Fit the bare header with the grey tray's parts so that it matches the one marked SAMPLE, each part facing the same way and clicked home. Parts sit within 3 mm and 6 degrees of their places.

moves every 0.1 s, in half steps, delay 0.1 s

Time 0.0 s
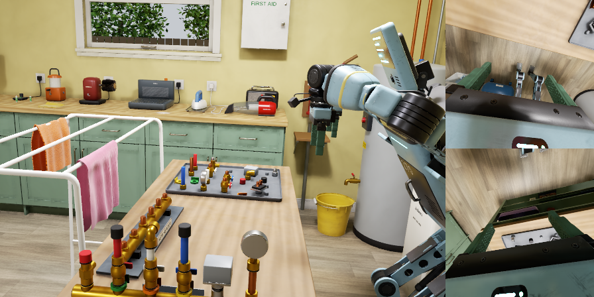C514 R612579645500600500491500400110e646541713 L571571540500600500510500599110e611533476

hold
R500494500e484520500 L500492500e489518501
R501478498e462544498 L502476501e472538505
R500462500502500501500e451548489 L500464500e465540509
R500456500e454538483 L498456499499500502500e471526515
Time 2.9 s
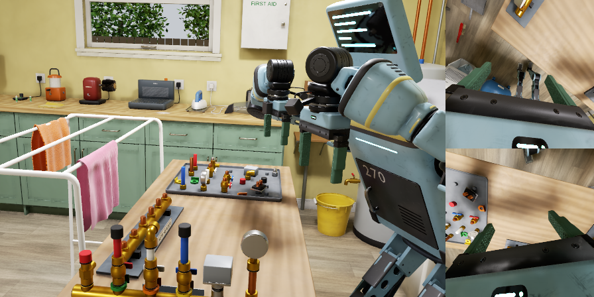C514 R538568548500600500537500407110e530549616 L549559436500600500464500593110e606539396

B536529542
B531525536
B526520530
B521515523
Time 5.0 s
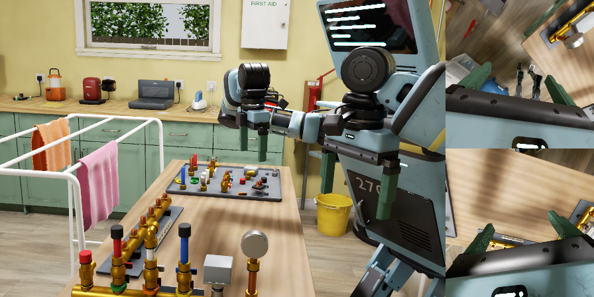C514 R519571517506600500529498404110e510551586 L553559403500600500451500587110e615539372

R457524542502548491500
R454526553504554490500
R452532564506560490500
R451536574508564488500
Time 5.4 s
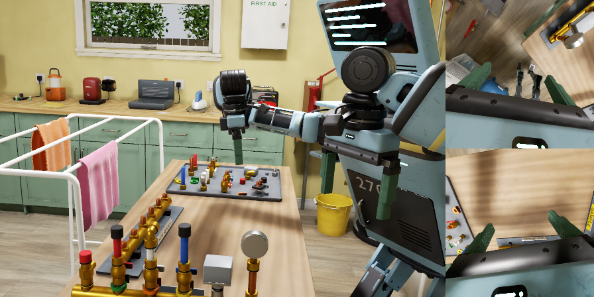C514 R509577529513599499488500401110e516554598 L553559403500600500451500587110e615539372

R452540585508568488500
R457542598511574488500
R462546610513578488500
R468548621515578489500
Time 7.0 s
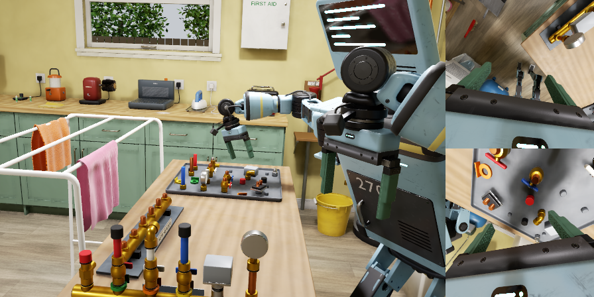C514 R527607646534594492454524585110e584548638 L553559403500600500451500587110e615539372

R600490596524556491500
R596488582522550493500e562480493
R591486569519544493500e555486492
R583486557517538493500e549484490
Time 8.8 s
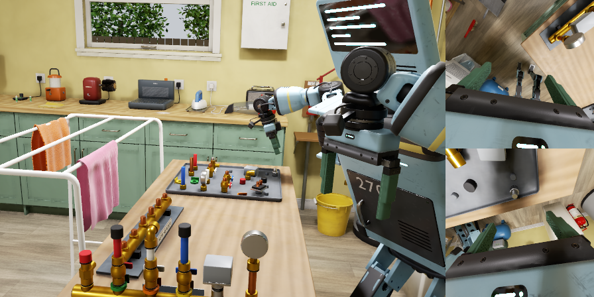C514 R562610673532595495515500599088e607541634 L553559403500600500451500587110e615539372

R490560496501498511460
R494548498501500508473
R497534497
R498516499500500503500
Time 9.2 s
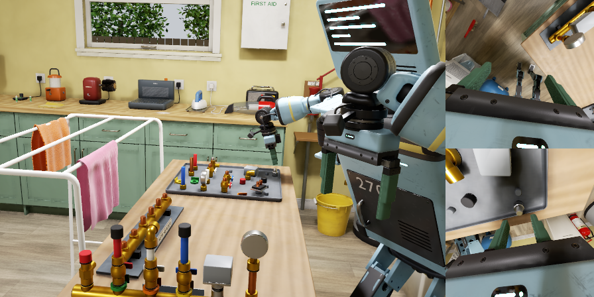C514 R560622673526597495515501599039e608546635 L553559403500600500451500587110e615539372

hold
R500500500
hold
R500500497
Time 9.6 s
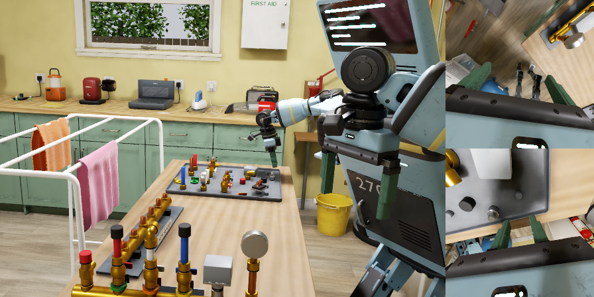C514 R560623672525597495514501599039e608546635 L553559403500600500451500587110e615539372

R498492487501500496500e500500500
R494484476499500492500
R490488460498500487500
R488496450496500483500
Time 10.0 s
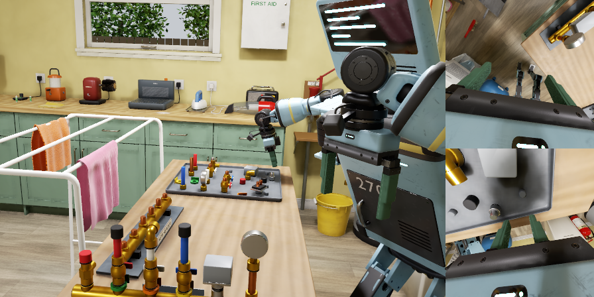C514 R559621669529596495515500599039e607545635 L553559403500600500451500587110e615539372

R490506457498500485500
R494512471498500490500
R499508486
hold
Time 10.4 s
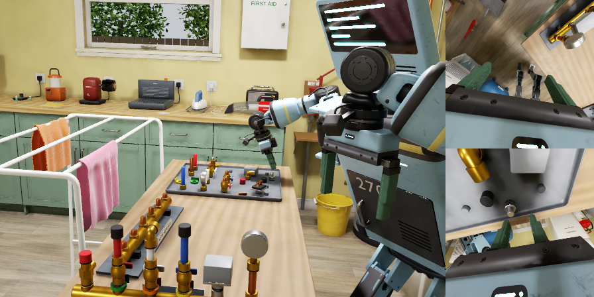C514 R557623660538592494514501599039e603544635 L553559403500600500451500587110e615539372

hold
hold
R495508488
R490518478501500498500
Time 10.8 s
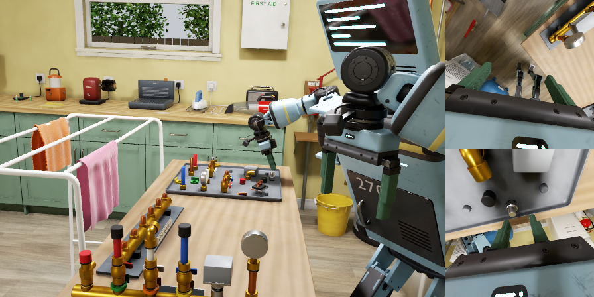C514 R557623659538592493515501599039e603544636 L553559403500600500451500587110e615539372

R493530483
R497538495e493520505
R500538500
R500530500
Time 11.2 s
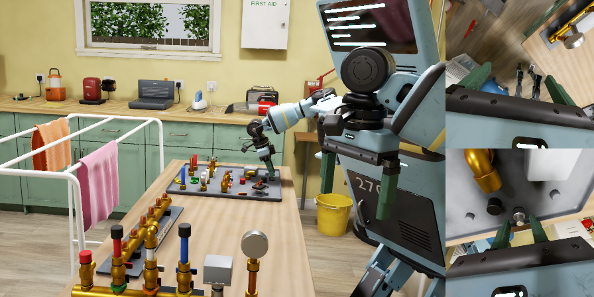C514 R556631657538592494515500599039e601547636 L553559403500600500451500587110e615539372

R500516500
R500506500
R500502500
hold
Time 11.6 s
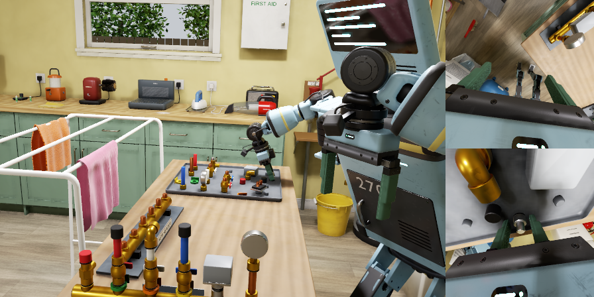C514 R556633657538592494515500599039e600548637 L553559403500600500451500587110e615539372

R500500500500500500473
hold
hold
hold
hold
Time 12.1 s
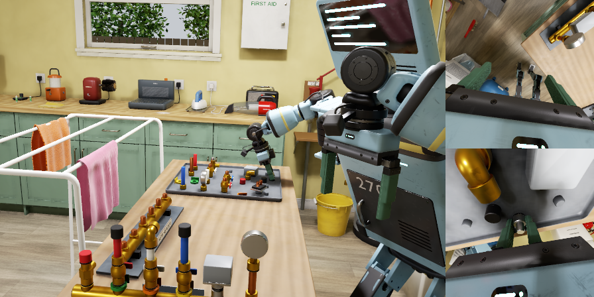C514 R556633657538592494515500599024e600548637 L553559403500600500451500587110e615539372

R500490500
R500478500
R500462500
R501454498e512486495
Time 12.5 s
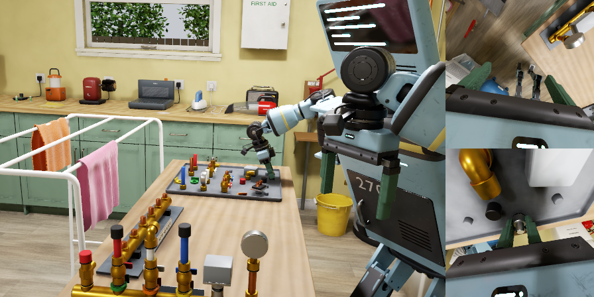C514 R556630657538592494515500599024e601545636 L553559403500600500451500587110e615539372

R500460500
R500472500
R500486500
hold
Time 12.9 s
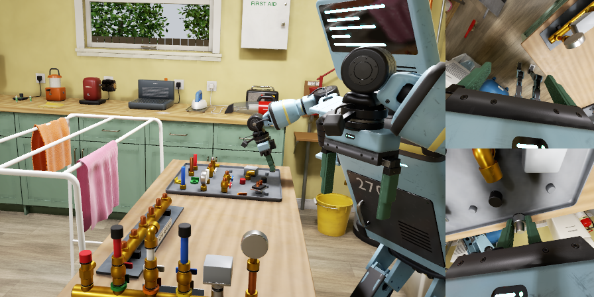C514 R556622657538592494515500599024e603543635 L553559403500600500451500587110e615539372

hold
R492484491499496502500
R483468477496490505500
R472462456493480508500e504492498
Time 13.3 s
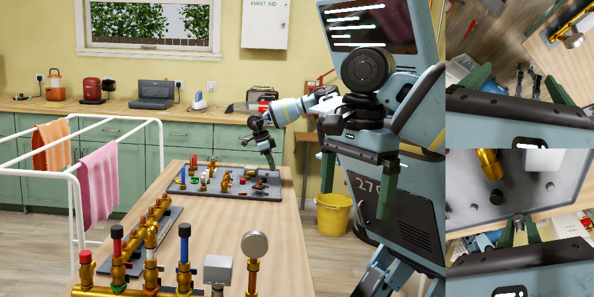C514 R555620655537593494512501599024e603542635 L553559403500600500451500587110e615539372

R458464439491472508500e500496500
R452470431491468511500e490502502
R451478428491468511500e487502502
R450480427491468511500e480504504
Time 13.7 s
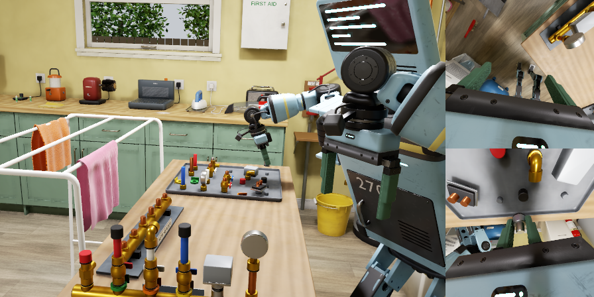C514 R546612642532595496490507599024e602542635 L553559403500600500451500587110e615539372

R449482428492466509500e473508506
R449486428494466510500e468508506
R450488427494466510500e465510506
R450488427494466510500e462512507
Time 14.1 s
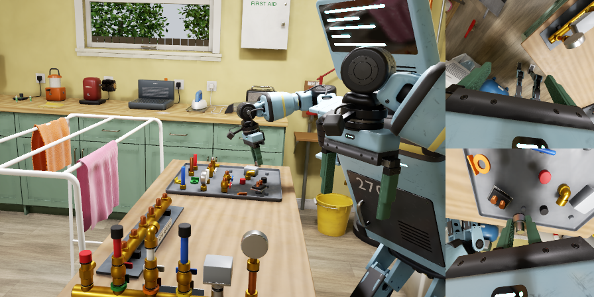C514 R535609626525597499464510593024e596543637 L553559403500600500451500587110e615539372

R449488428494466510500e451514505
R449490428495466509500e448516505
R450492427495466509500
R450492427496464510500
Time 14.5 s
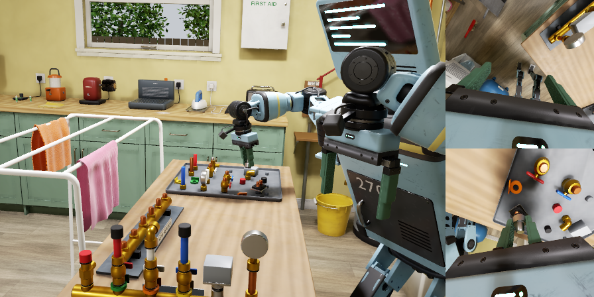C514 R524606610518598501440510580024e584546637 L553559403500600500451500587110e615539372

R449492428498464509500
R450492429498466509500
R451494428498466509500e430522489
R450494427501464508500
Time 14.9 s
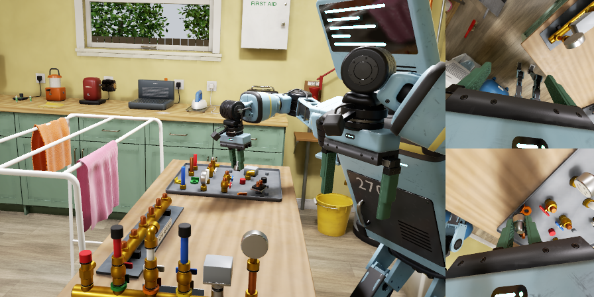C514 R513604594511599503421507560024e568550636 L553559403500600500451500587110e615539372

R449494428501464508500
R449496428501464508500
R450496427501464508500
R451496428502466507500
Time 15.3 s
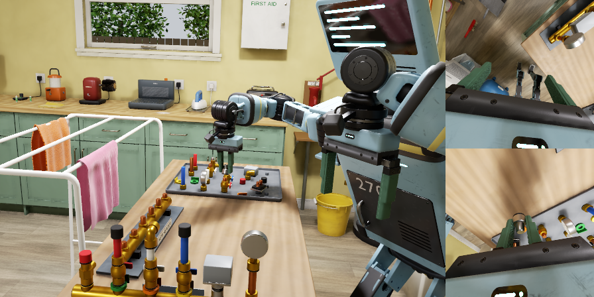C514 R501603577503600506407501536024e550554629 L553559403500600500451500587110e615539372

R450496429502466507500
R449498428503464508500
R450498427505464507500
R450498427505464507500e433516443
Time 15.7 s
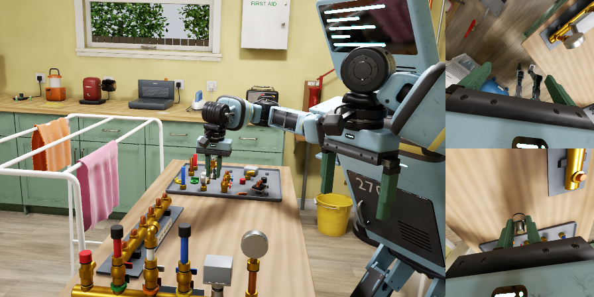C514 R490603561496600508401496509024e533560619 L553559403500600500451500587110e615539372

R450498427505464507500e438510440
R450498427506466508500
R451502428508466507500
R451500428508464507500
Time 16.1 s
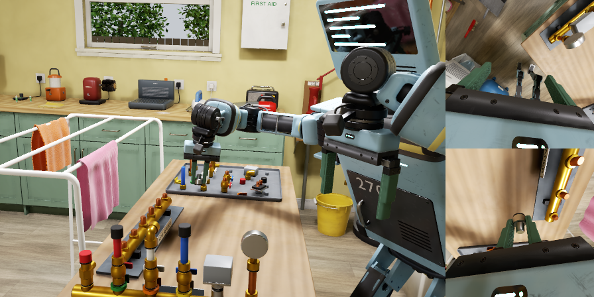C514 R479602545489599510402491482024e520562604 L553559403500600500451500587110e615539372

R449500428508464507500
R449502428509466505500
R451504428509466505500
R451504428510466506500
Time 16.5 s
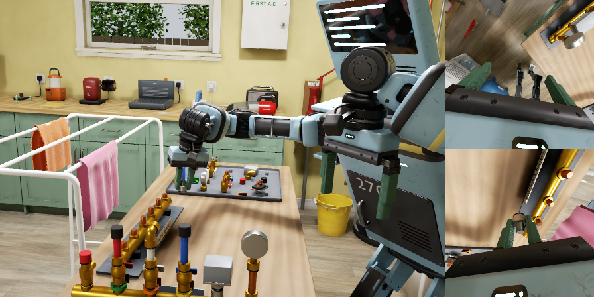C514 R468603529482598513411490456024e511564588 L553559403500600500451500587110e615539372

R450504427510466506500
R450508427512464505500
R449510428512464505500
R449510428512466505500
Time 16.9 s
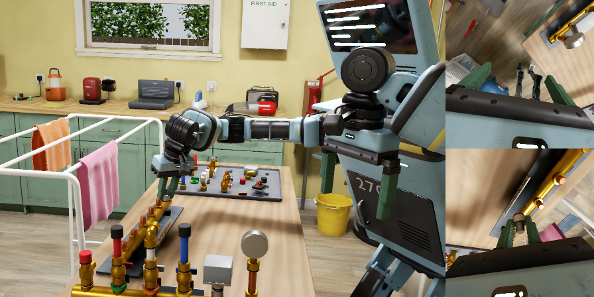C514 R457604513475596515426492433024e505564570 L553559403500600500451500587110e615539372

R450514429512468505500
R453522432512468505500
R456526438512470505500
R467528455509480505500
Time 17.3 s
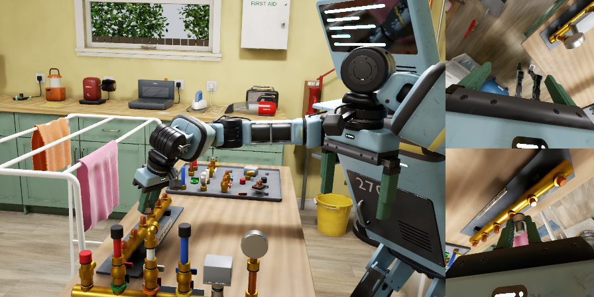C514 R446608497469593517445497416024e504564551 L553559403500600500451500587110e615539372

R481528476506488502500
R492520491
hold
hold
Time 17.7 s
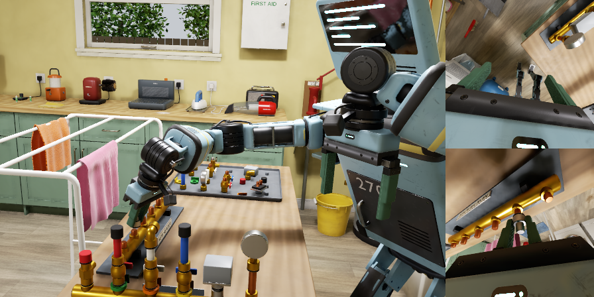C514 R443613492466592518452500412024e504565546 L553559403500600500451500587110e615539372

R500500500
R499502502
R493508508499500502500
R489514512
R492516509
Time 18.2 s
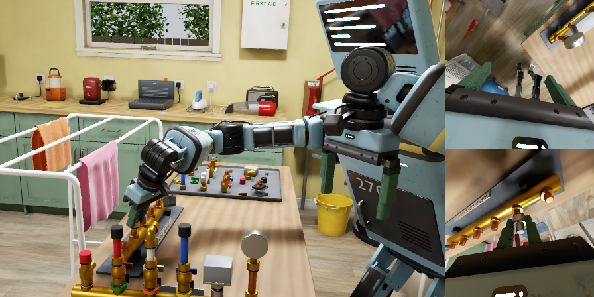C514 R442614493465592518452499412024e504566548 L553559403500600500451500587110e615539372

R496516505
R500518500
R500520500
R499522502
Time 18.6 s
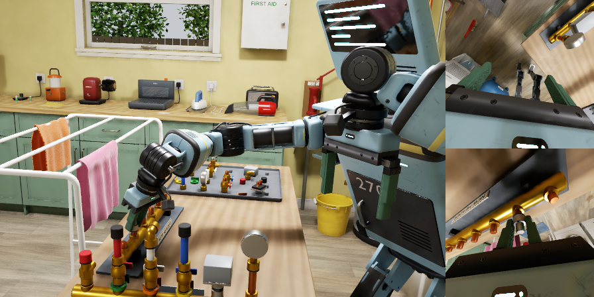C514 R441618494465592518452499412024e505568548 L553559403500600500451500587110e615539372

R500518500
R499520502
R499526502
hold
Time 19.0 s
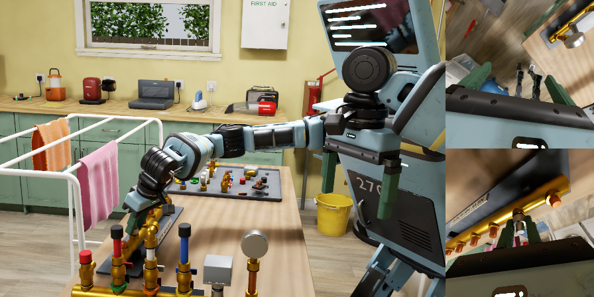C514 R441619494464592518452498412024e505568548 L554559403500600500451500587110e615539372

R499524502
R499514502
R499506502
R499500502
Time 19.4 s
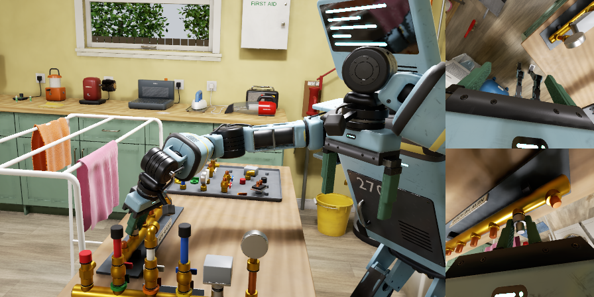C514 R441619494464592518452499412024e505568548 L554559403500600500451500587110e615539372

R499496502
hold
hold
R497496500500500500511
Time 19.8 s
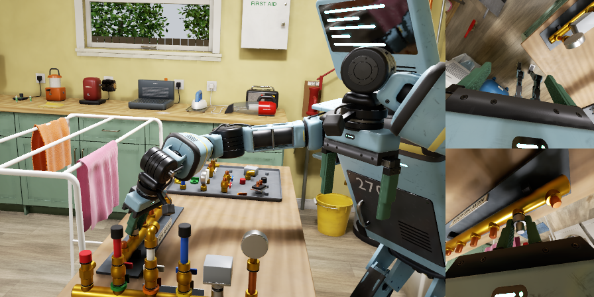C514 R441619494465592518452499412024e505568548 L553559403500600500451500587110e615539372

hold
hold
hold
R501488498
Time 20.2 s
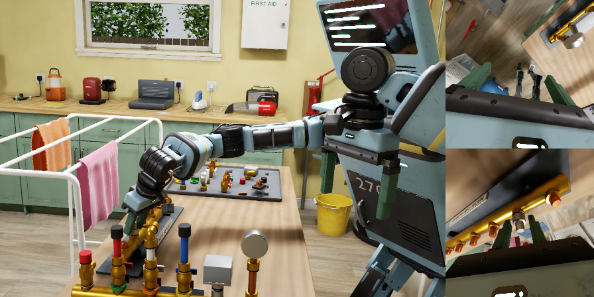C514 R441619494465592518452499412035e505568548 L553559403500600500451500587110e615539372

R500468500
R502452504
R504442511498502499500
R506442529500506497514
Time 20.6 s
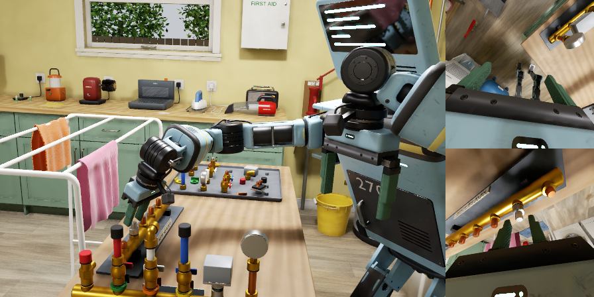C514 R442609495465592517452498413035e504563549 L553559403500600500451500587110e615539372

R512450559498508496500
R518462582497512495500
R520470595495514493500
R522478599495514493500
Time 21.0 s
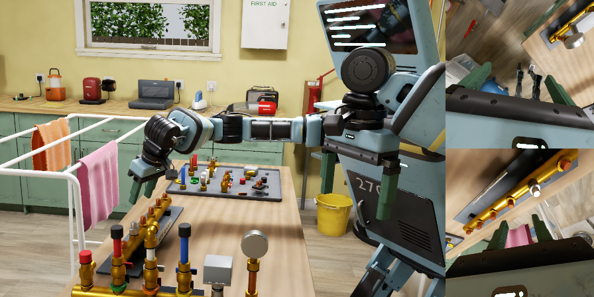C514 R445600511470594518445498417049e504560565 L553559403500600500451500587110e615539372

R523484601497514492500
R523490601495514490500
R523492601494514492500
R522494602495516493500
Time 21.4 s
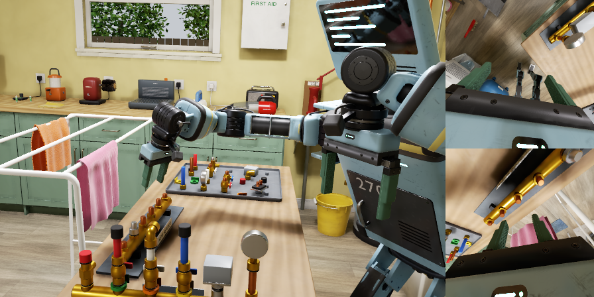C514 R450597534477596517436498423049e509560584 L553559403500600500451500587110e615539372

R522496602495516493500
R522496599495514493500
R522498599495514493500
R523500601495514493500
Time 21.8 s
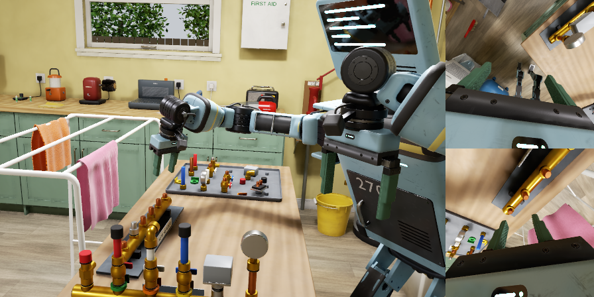C514 R455596556483597516428499431049e518559601 L553559403500600500451500587110e615539372

R522504602494514495500
R521504601494514495500
R522506599494514495500
R522508599494516495500
